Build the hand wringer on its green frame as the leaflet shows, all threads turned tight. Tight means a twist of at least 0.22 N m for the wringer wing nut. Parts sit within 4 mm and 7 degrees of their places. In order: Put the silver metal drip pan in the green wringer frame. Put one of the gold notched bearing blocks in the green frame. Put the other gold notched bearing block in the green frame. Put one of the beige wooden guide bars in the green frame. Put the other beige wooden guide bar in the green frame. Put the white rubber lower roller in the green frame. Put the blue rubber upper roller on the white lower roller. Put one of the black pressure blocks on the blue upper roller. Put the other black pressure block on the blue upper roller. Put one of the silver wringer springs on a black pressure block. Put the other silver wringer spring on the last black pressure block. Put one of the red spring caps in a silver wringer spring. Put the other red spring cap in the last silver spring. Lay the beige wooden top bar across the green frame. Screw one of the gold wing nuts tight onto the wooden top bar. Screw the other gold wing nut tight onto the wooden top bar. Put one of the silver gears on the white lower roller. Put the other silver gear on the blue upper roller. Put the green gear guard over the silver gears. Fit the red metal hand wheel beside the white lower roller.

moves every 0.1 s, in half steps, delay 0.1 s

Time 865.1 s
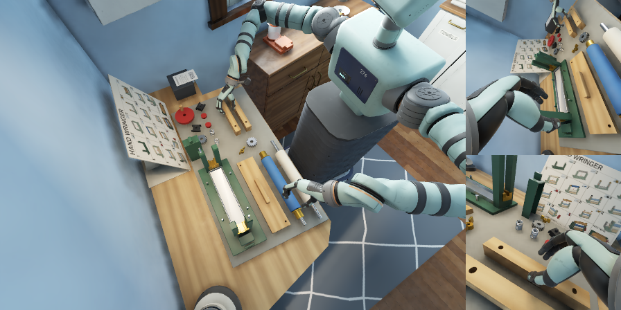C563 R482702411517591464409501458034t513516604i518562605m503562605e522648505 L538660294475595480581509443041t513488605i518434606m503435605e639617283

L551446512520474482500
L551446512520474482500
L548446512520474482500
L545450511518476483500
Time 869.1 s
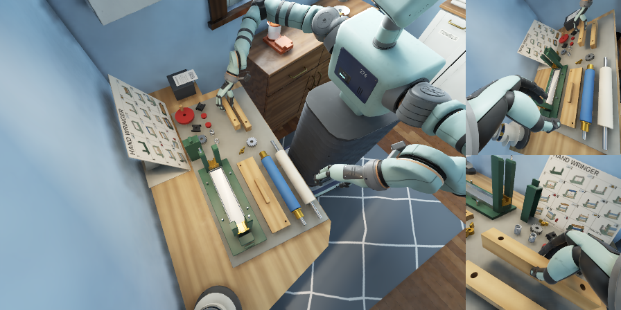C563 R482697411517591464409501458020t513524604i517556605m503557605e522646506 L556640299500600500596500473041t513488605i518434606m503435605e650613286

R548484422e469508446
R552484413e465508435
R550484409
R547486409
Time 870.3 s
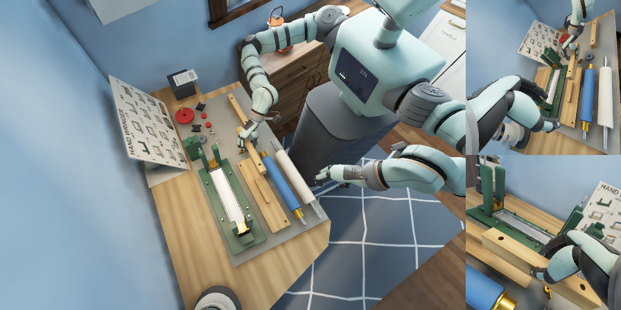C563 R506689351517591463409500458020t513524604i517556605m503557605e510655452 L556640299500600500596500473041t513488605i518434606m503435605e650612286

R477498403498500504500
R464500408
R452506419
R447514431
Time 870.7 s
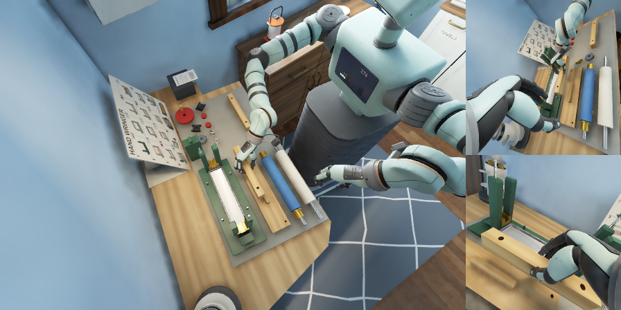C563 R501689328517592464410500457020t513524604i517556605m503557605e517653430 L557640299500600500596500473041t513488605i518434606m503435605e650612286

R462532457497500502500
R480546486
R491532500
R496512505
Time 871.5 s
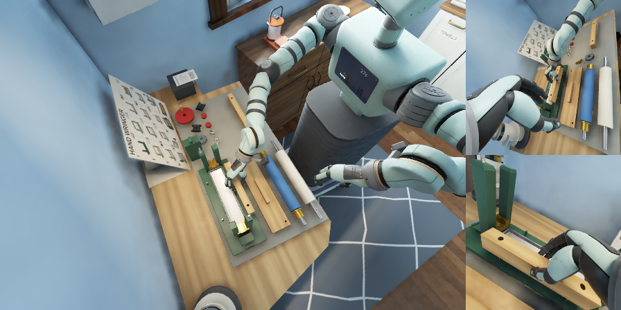C563 R493697317516591463410498457020t512524604i517556605m503557605e525655417 L557640299500600500596500473041t513488605i518434606m503435605e650612286

R500508507500500500500
R500510507
R500512504
R502514503
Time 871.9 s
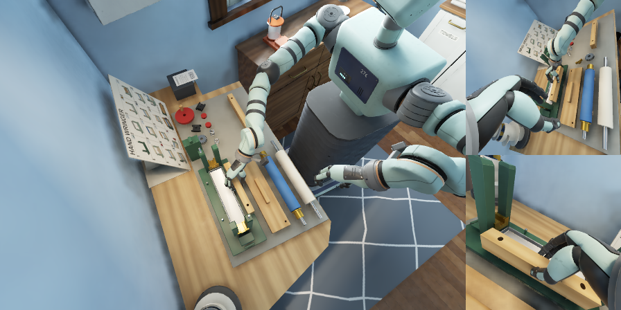C563 R493699318516591463410499457020t512524604i517556605m503557605e525656417 L556640299500600500596500473041t513488605i518434606m503435605e650612286

R502514503
hold
hold
hold
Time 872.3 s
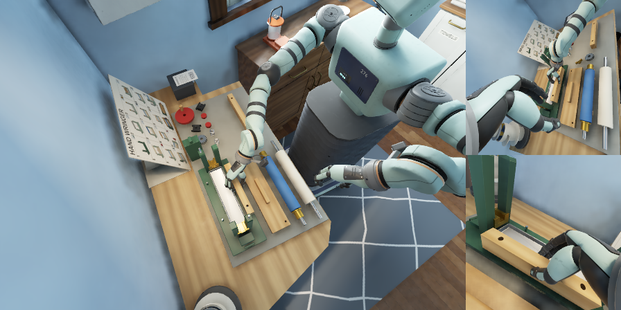C563 R493701318516591463410499457020t512524604i517556605m503557605e526657417 L557640299500600500596500473041t513488605i518434606m503435605e650612286

hold
R500500504
R500500507
hold
hold
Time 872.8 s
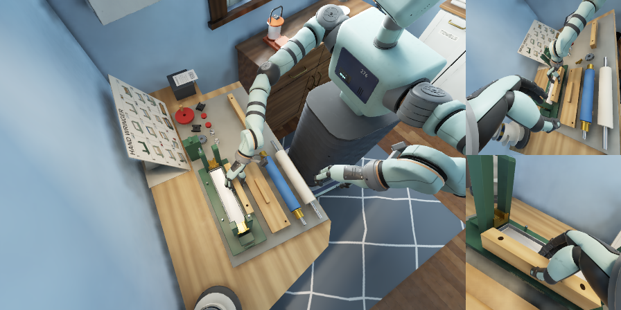C563 R493701318516591463410499457020t513524604i517556605m503557605e525657417 L557640298500600500596500473041t513488605i518434606m503435605e650612286

R500506504
R500512504
R502514503
R500514504
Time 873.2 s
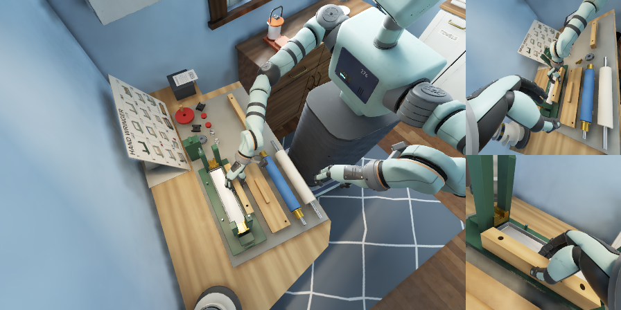C563 R493703318516591463410499457020t513524604i517556605m503557605e526658417 L557640299500600500596500473041t513488605i518434606m503435605e650612286

R500510504
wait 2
Rt500514496i500490497m500495498
Rt500499500i500499500m500499500
Ri500501500m500501500
Rt500499500i500502500m500502500
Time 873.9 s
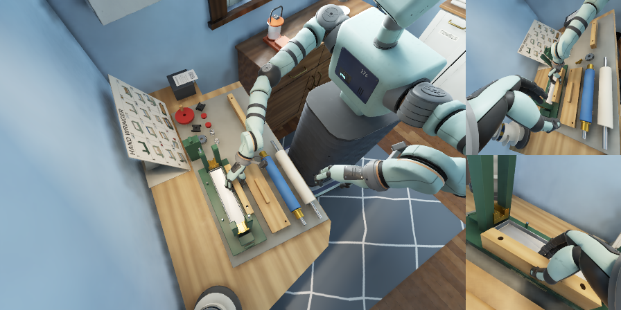C563 R493705318516591463410498457021t513523604i517557605m503557605e526659417 L557640299500600500596500473041t513488605i518434606m503435605e650612286

Rt500499500i500502500m500502500
Rt500498500i500503500m500503500
Rt500494500i500504500m500504500
Ri500503500m500502500
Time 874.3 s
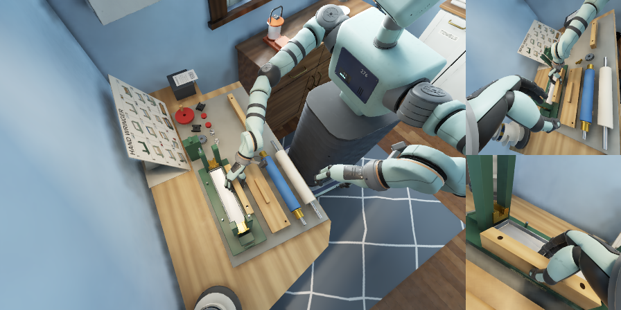C563 R493705318516591463410498457027t513521604i517560605m503560605e526659417 L556640299500600500596500473041t513488605i518434606m503435605e650612286

Rt500496500i500501500m500501500
R502500503t500499500
R502488503
R502464503
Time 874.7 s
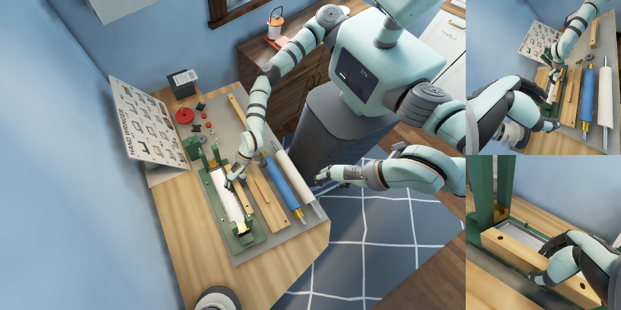C563 R493704318516591463410499457033t513516604i517562605m503562605e526659417 L557640299500600500596500473041t513488605i518434606m503435605e650612286

R502446512502500499500i500501500m500501500e481464511
R501438527503500501500e471460526
R501440550e462466550
R504446576503500501500
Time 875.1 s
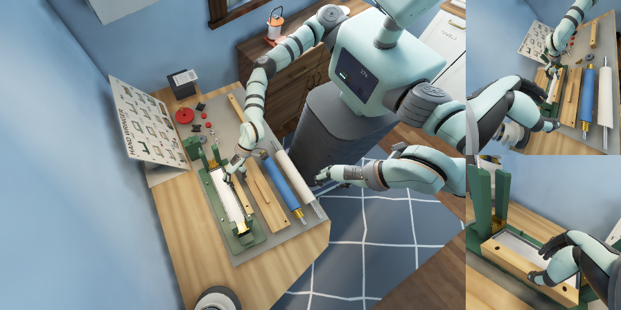C563 R493692322515592464409498458034t513516604i518563605m503563605e522653421 L557640298500600500596500473041t513488605i518434606m503435605e650612286

R505458594505500501500
R503472602507500500500
R503484606507500500500
R503494606507500500500
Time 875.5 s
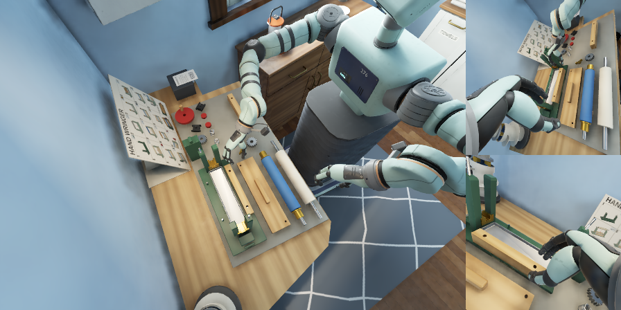C563 R493684342513593466409498458034t513516604i518563605m503563605e512650440 L556640299500600500596500473041t513488605i518434606m503435605e650612286

R503502606507498500500
R504508608507498500500
R504512608507500500500
R504516608507500500500e504482592
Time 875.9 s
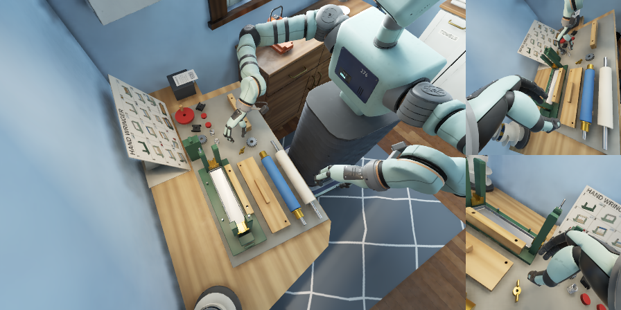C563 R493684366512595470409498458034t513516604i518563605m503563605e509649461 L557640299500600500596500473041t513488605i518434606m503435605e650612286

R503522606507500500500e510480591
R502524605508500502500
R504526604507500500500
R505528605507500500500
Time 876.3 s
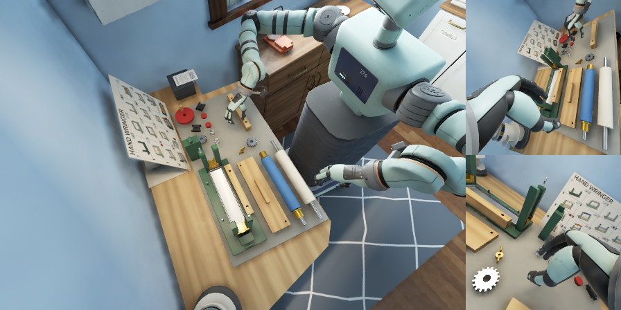C563 R493688389510596475409498458034t513516604i518563605m503563605e511647483 L556640299500600500596500473041t513488605i518434606m503435605e650613286

R504532604507500500500
R502536600507500500500
R502542584505500501500
R502548556
